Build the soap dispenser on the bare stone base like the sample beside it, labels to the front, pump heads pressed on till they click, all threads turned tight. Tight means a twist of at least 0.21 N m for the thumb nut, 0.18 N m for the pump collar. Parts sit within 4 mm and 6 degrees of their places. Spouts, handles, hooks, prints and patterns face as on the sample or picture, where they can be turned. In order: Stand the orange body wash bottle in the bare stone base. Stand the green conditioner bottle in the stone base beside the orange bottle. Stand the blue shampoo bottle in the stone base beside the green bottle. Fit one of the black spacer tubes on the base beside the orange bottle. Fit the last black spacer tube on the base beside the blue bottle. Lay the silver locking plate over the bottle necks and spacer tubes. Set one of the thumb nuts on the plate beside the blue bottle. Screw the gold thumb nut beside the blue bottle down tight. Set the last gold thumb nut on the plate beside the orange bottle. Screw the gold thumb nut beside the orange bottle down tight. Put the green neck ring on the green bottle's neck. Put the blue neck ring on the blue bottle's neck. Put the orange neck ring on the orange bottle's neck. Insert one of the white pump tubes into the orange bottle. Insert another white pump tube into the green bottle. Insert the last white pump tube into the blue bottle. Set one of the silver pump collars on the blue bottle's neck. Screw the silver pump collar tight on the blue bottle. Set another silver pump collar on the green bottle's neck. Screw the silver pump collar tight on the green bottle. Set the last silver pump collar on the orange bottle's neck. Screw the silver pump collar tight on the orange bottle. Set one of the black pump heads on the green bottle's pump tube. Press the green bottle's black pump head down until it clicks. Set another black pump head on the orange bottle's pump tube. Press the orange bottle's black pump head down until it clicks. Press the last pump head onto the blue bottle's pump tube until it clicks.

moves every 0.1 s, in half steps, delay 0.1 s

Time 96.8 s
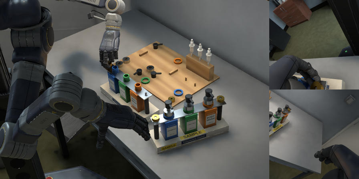C539 R477693441500600500592500540096t515488623i521606624m504606625r487607622l472604602e407697447 L451753612500600500540500592022t515473624i524435626m506435625r490460566l479461559e403693673

L498500499500596500500t501482494i499508497l501500497e607472486
L497500501500594500500t500482495i499509498m500509497r500500497l501499498
L496498499500594500500t499487496i499507498m500507498l500500499
L496498499500594500500t500496499i499502499m500502499r500500501e585472469
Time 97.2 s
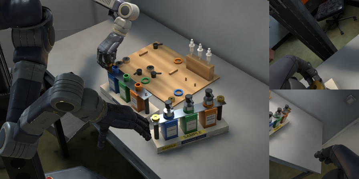C539 R478693441500600500592500540096t515488623i521606624m504606625r487607622l472604602e406697447 L451753612500600500591500542020t517470624i524436625m506435625r490460562l479460556e425687669

L496500502500588500500t500501500i500499500m500499500l500501501
L497500501500554500500t500501500i500497500m500497500
L497498501500510500500t500502500i500496500m500496500
L496500502500460500500t500503500i500496500
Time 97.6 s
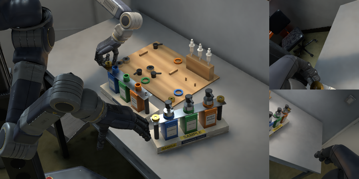C539 R477693441500600500592500540096t515488623i521606624m504606625r487607622l472604602e406697447 L451753611500600500600500493023t517473624i524434625m506434625r490460563l479461557e435684664

L498500503500424500500i500498500m500498500e443518529
L498500503498410499500
L499500502498406499500t500501500m500499500l500500501e412524532
L497500501500404500500t499501500i500499500r500500502l500500502
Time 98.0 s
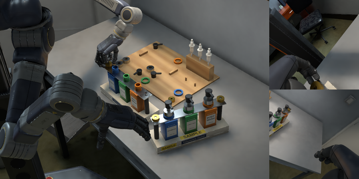C539 R477693441500600500592500540096t515488623i521606624m504606625r487607622l472604602e406697447 L451753612500600500592500539029t517475624i524431625m506431625r490460563l479461557e424688669

L497498501500404500500t498496500i500503500m500504500r500500503l500500503
L497498501500406500500i500504500e394526509
L497500501500414500500t499496500m500504500
L497500501500448500500t500499500i500504500m500504500
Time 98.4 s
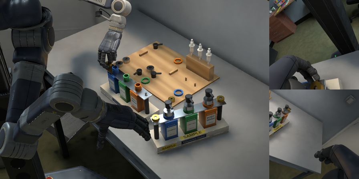C539 R477693441500600500592500540096t515488623i521606624m504606625r487607622l472604602e407698447 L451753612500600500535500594024t515473624i524434625m506434625r490460566l478461560e396695673

L500498500500490500500t500501500i500504500m500499500
L500500500500538500500i500504500m500499500
L499500502500576500500t501494499i499501500m500503499l501500499e588476503
L499500502500592500500t501487497i499504498m500506498r500500497l501500498
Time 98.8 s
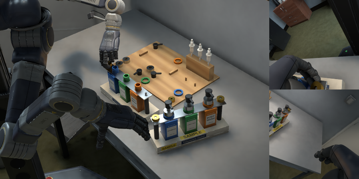C539 R477693441500600500592500540096t515488623i521606624m504606625r487607622l472604602e407698447 L451753611500600500533500594024t515474625i524436626m506433625r490460566l478461560e398695673

L499500502500594500500t501485496i499505498m500508498l501500497
L497500501500594500500t500488497i499506498m500506498r500500497e601470480
L497498501500594500500t500491498i499505499m500505499
L497498501500596500500t500497500i500502500m500501500r500500501l500500501
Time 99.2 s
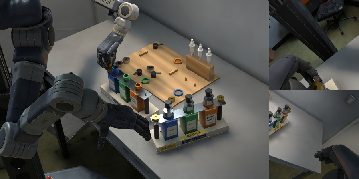C539 R478693441500600500592500540096t515488623i521606624m504606625r487607622l472604602e407697447 L451753612500600500591500542020t516471624i524436625m507435625r490460563l479461557e425687669

L497500501500588500500t500501500i500499500m500499500e572474467
L497500501500554500500t500502500i500497500m500498500
Lt500503500i500496500m500496500
Lt500503500i500496500m500496500
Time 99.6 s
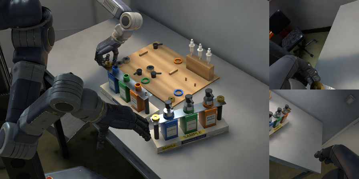C539 R477693441500600500592500540096t515488623i521606624m504606625r487607622l472604602e406697447 L451753611500600500600500492024t516473625i524434625m507434625r490460564l479461558e435683664

hold
Lt499502500r500500501l500500501
L499500502500482500500i500499500
L499500502500444500500r500500501l500500501
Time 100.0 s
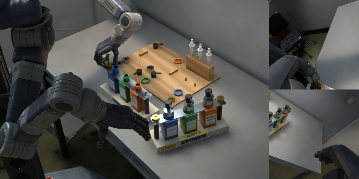C539 R477693441500600500592500540096t515488623i521606624m504606625r487607622l472604602e406697447 L451753611500600500600500493031t516476625i524430625m507430625r490460565l479461559e434684665

L497500501498416499500e431524533
L496498502498406499500
L496498502500404500500e409526529
L496500502500406500500
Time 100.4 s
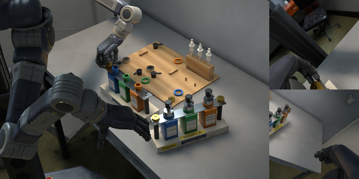C539 R477693441500600500592500540096t515488623i521606624m504606625r487607622l472604602e407697447 L451753611500600500589500546032t515477625i524430625m507430625r490460565l478461559e422688670

L499500502500406500500t500494500i500505500m500505500
L500500500500406500500e392524505
L497498501500426500500t500494500i500505500m500505500
L497498501500464500500t500495500i500505500m500506500
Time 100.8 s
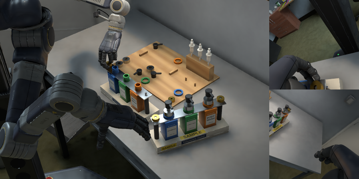C539 R477693441500600500592500540096t515488623i521606624m504606625r487607622l472604602e407697447 L451753612500600500529500596024t515472625i524434625m507433626r490460565l478461559e395695673

L497500501500510500500t501494498i499503499m500504498
L499500502500556500500t502487496i499505498m499506497r500499498l501499498
L499500502500584500500t503480493i498507497m499508495r500500497e598474502
L498500499500594500500t502482494m500509496r500500497l501500497
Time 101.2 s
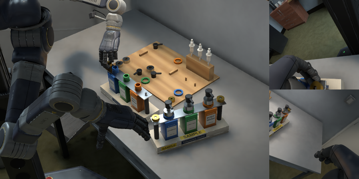C539 R477693441500600500592500540096t515488623i521606624m504606625r487607622l472604602e407697447 L451753612500600500547500588020t516471624i524435625m506435625r490460564l479460558e406692673

L497498501500594500500i499509498m500509497r500500497l500500498
L496498499500594500500t499483495r500500497l500500498e596470477
L496498499500596500500t499490498i499505499m500505499r500500499l500500499
L496498502500596500500t500499500i499500500m500500499r500500501l500500501
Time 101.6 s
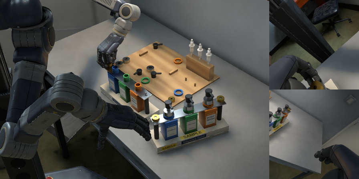C539 R478693441500600500592500540096t515488623i521606624m504606625r487607622l472604602e407697447 L451753612500600500590500544019t517470624i524436625m506436625r490460561l479460555e422688670

L496500502500574500500t501500500i500498500m500498500r500500502e560476473
L497500501500536500500t500501500i500496500m500497500
L497500501500490500500t500502499i500495500m500496500
L496500502498444499500i500497500
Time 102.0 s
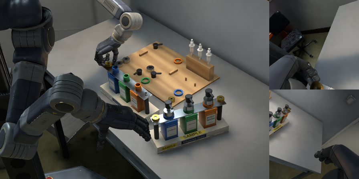C539 R477693441500600500592500540096t515488623i521606624m504606625r487607622l472604602e406697447 L451753611500600500600500493025t518473625i524433625m506433625r490460563l479460556e434684665

L498500503498416499500t500502500
L498500503500406500500t500501500e420524532
L497498501500404500500t499501500r500500501l501500501
L497498501500406500500t499501500i500499500m500499500r500500502l500500502
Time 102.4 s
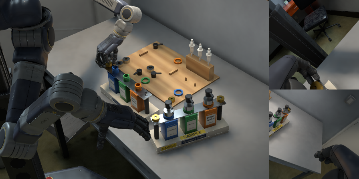C539 R477693442500600500592500540096t515488623i521606624m504606625r487607622l472604602e406697447 L451753612500600500584500554029t517475624i524431625m506431625r490460563l479460556e416689671

L499500502500406500500t498496500i500504500m500504500r500500503l500501503e398526514
L500500500500406500500
L497500501500426500500t499496500i500505500
L497498501500464500500t500496500i500499500m500504500
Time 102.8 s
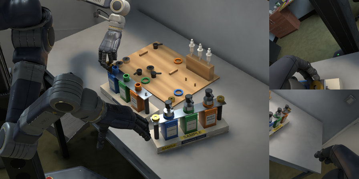C539 R477693441500600500592500540096t515488623i521606624m504606625r487607622l472604602e407697447 L451753612500600500529500596024t515473624i524433625m506434625r490460566l479461559e395695673

L497498501501510498500t500498500i500501500m500501500
L500500500501556498500t501491498i499504499m500504499r500499498l500499498
L500502500500584500500t501484495i499508498m500507497r500500497l501500497e601474502
L500500500499592502500t501482494i499508497m500508496r500500497l501499497
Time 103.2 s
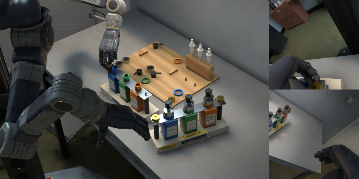C539 R477693441500600500592500540096t515488623i521606624m504606625r487607622l472604602e407697447 L451753612500600500547499588021t516471624i523435625m506435625r490460565l478461558e406692673

L497498501500594500500t500482495i499509498m500509497r500500497l501499497
L496498499500596500500t500483495m500509497r500500497e596470477
L496498499500596500500t500491498i499505499m500505499r500500499l500500499
L497500501500594500500t500499500i500500499m500500499r500500502l500501501
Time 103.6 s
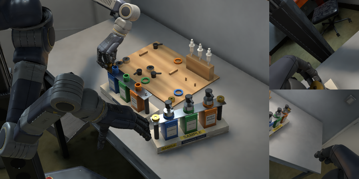C539 R478693441500600500592500540096t515488623i521606624m504606625r487607622l472604602e407697447 L451753612500600500590500543020t516470624i524436625m506435625r490460561l479460555e422688670

L497500501500574500500t500500499i500498500m500498500r500500502e561476472
L496500502500536500500t500501499i500496500m500496500
L496500502500490500500t499503499i500496500m500496500l500500501
L496498502500444500500
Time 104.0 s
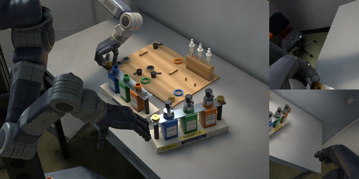C539 R477693441500600500592500540096t515488623i521606624m504606625r487607622l472604602e406697447 L451753612500600500600500492024t517473624i524433625m506433625r491460563l479461556e435683664

L497498501498416499500t500501500i500499500
L499500502500408500500e420526532
L499500502500406500500t500501500r500500501l500500501
L499500502500404500500t499502500i500499500m500499500r500500502l500500502e404524523
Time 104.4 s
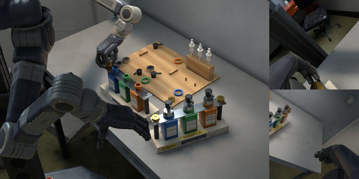C539 R477693441500600500592500540096t515488623i521606624m504606625r487607622l472604602e406697447 L451753612500600500589500545029t516475624i524431625m506431625r491460563l479461557e422688670

L497500501500406500500t499497500i500504500m500504500r499500503l500500503
L497500501500406500500
L497498501500424500500r500500501
L497498501500462500500t500497500m501504500e455506498
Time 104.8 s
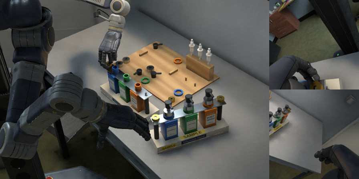C539 R477693441500600500592500540096t515488623i521606624m504606625r487607622l472604602e407697447 L451753612500600500536500593025t515473624i524433625m506433625r490460566l478461560e399694673

Lt500499500m500501500
Lt501492498i499504499m500504498r500500498l501500498
Lt501485496i499507498m500507497r500500497
Lt501483495i499508498r500500497l501500497
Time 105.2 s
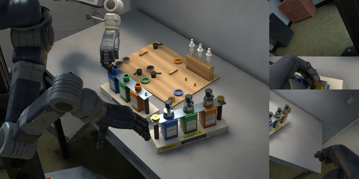C539 R477693441500600500592500540096t515488623i521606624m504606625r487607622l472604602e407697447 L451753611499600500520500598023t515472624i524435625m506434625r490460565l479461560e393695673

L499498502499504497500i499508498m500508497r500500497
L499498502499536497500t500486497m499507498r500500497l501500497
L499500502500574500500t500490498i499506499m499506499r500500497
L500500500502592501500m500506498r500500497l500500498e612472497
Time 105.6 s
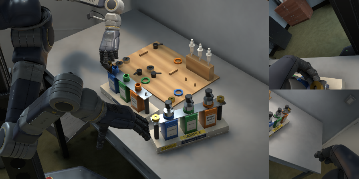C539 R477693441500600500592500540096t515488623i521606624m504606625r487607622l472604602e407697447 L451753612501600500539500592021t516471624i524435625m506435625r490460561l479461556e403693673

L500500500500594500500m500506498r500500497l500500498
L499500502500594500500t500487496i499507498m500507497l500500498
L497500501500594500500t500489497i499506498m500506498e596470474
L497500501500594500500t500496499i500502499m500502499r500500501l500500501
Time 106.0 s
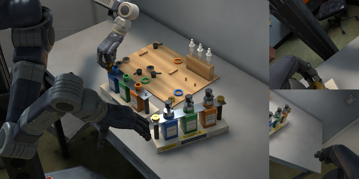C539 R478693441500600500592500540096t515488623i521606624m504606625r487607622l472604602e407697447 L451753612500600500586500552021t516471624i523435625m506435625r491460558l479461553e419689670

L497500501500590500500t500501500i500499500m500499500
L497500501500558500500t500502500i500498500m500498500
L496500502500516500500t500503500i500497500m500496500
L496500502500466500500t500504500i500496500m500496500e478504514
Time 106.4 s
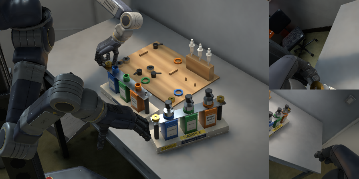C539 R478693441500600500592500540096t515488623i521606624m504606625r487607622l472604602e407697447 L451753611500600500600500493024t517473624i524433625m506434625r491460559l479461554e434684664

L496500502500426500500
L498500503500408500500t499502500r500500502l500500501
L499498502500406500500r500500503l501501502e413526530
L497498501501406498500r499500503l501501503
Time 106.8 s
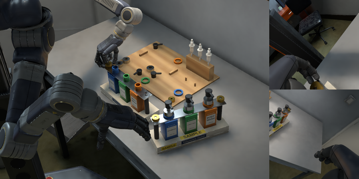C539 R477693441500600500592500540096t515488623i521606624m504606625r487607622l472604602e407697447 L451753612500600500593500537032t516476624i524430625m506430625r491460560l479461554e424688669

L498500499499406497500t499497500i500503500m500503500r499499505l500500504e399526520
L498500499498406499500t499495500i500505500m500505500
L497498501500410500500
L497498501500442500500t500496500i500505500m500505500r500500501
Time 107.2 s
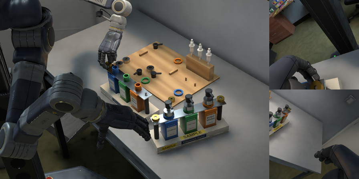C539 R477693441500600500592500540096t515488623i521606624m504606625r487607622l472604602e407698447 L451753612500600500537500593025t515473624i524433625m506433625r490460565l478461559e396695673

L499500502500486500500t500496500i500505500m500505500
L499500502500536500500t500499500i500501500m500501500e544484506
L499500502500574500500t501493498i499503499m500503498r500500499
L499502502500590500500t501486496i499506498m500506497r500500497l501500497
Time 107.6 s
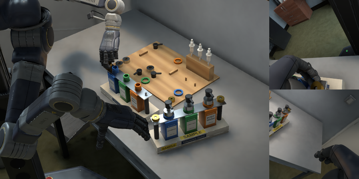C539 R477693441500600500592500540096t515488623i521606624m504606625r487607622l472604602e407697447 L451753612500600500539500592022t515472625i524435626m506435626r490460566l478461559e403693673

L499500502500594500500t501482494i499509497m500509496e606472488
L497500501500594500500r500500497
L497500501500594500500t501486496i499508498m500508497l500500498
L496498502500594500500t500495499i499503499m500503499r500499500l500499500e588470468
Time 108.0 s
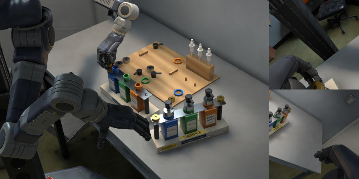C539 R478693441500600500592500540096t515488623i521606624m504606625r487607622l472604602e407697447 L451753611500600500590500544020t515470624i524436625m506436625r490460562l479461556e424688669

L496500502500590500500t500501500i500499500m500499500r500500502l500500501
L498500503500558500500t500502500i500497500m500498500
L498500503500514500500t500503500i500496500m500496500r500500501
L496500502500466500500t500503500i500496500m500496500
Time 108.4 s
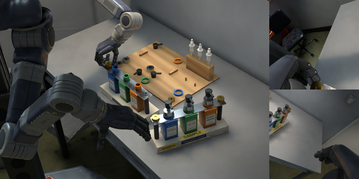C539 R478693441500600500592500540096t515488623i521606624m504606625r487607622l472604602e407697447 L451753612500600500600500492024t515473624i524434625m506433625r490460564l479461557e434684665

L497500501500428500500t500503500i500497500e446520526
L497500501500410500500i500498500r500500501l500500501
L499498502500404500500m500499500r500500502l500500502e413526530
L497498501500404500500t500501500
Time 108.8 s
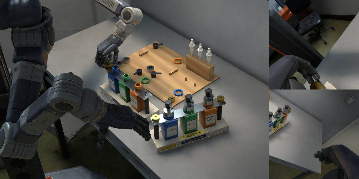C539 R477693441500600500592500540096t515488623i521606624m504606625r487607622l472604602e407697447 L451753612500600500593500537031t515476624i524430625m506430625r490460564l478461557e424688669

L497500501498406499500t500497500i500503500m500503500l501500502e399524520
L497500501499406497500t500496500i500505500m500505500
L497498501500410500500t500496500i500505500
L498498499500444500500t500496500i500505500m500505500
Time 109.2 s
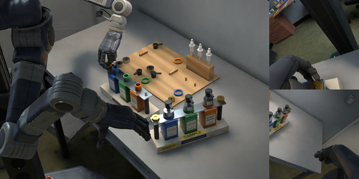C539 R477693441500600500592500540096t515488623i521606624m504606625r487607622l472604602e407697447 L451753612500600500545500590026t515474624i524432625m506432625r490460566l479461560e402693673

L500500500500486500500i500503500m500502500
L499500502500534500500i499502499
L499500502500572500500t501490497i499504498m500504498r500500498l500500498e586476506
L500500500500590500500t501483495i498507498m500508497r500500497
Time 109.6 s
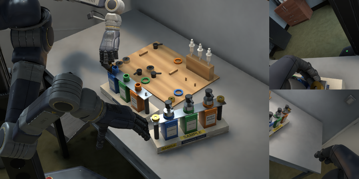C539 R477693441500600500592500540096t515488623i521606624m504606625r487607622l472604602e407697447 L451753612500600500532500595023t515473625i524435626m506434626r490460566l479461560e397695673

L500500500500596500500t501483495i499508498m500508497r500500497l501500497
L497500501500596500500i499510498m500509497r500500497e601470480
L497500501500594500500t500487496i499508498m500507497
L497500501500594500500t500495499i499502499m500503499r500500501l500500501
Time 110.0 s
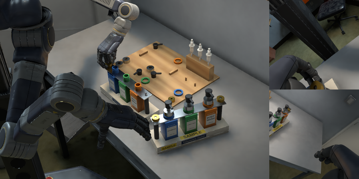C539 R477693441500600500592500540096t515488623i521606624m504606625r487607622l472604602e407697447 L451753612500600500590500543019t516470624i524436625m506435625r490460562l479461557e425687669

L497500501500590500500t500501500i499499500m500499500e573474468
L499500502500558500500t500502500i500497500m500497500
Lt500502500i500496500m500496500
L496500502500502500500t500503500i500496500m500496500
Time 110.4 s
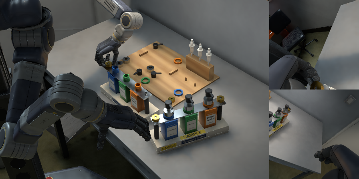C539 R477693441500600500592500540096t515488623i521606624m504606625r487607622l472604602e406698447 L451753611500600500600500493023t517472624i523434625m506434625r490460563l479461558e435684664

hold
L497500501500496500500t499502500r500500501l500500501
L497498501500464500500t499502500i500499500m500499500r500500502
L497498501499426497500l500500502e442518531
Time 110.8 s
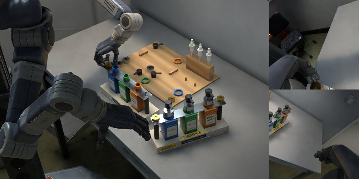C539 R477693441500600500592500540096t515488623i521606624m504606625r487607622l472604602e407697447 L451753611500600500600500496030t516475624i523430625m506430625r490460564l479461558e433685665

L498500503499408497500l500500501
L498500503500404500500t499501500r500500501
L496498502500406500500e408526524
L497498501500406500500t499497500i500503500m500503500
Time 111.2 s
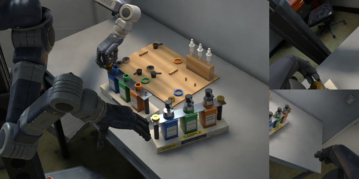C539 R477693442500600500592500540096t515488623i521606624m504606625r487607622l472604602e407697447 L451753612500600501579500561032t515477624i524430625m506429625r490460566l479461559e414690672

L498500499498406499500t500495500i500505500m500505500e394524509
L498500499498410499500m500505500
L497498501500444500500t500496500i500505500m500505500
L497498501500486500500t500501500i500499500m500505500
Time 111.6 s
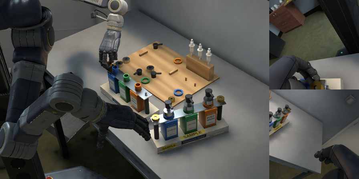C539 R477693441500600500592500540096t515488623i521606624m504606625r487607622l472604602e407697447 L451753612500600500524500597024t515473624i524433625m506434626r490460566l479461559e394695673

L499500502500534500500t501495499i500502499m500503499r500500499
L499502502500572500500t501487496i499506498m500505497r500500497l500500498
L499500502500590500500t501484496i499508498m500506497l501500497e608472499
L499500502500596500500t500489497i499505499m500505498r500500497
